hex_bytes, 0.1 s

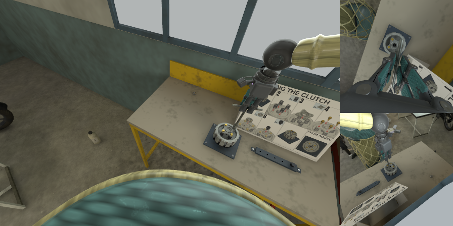R 323 452 404, -1 100 1, 36 -1 93, 15. Base. Camera 729, 0 77 63, 100 0 0

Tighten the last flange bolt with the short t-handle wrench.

8068027F1800800800821800800800
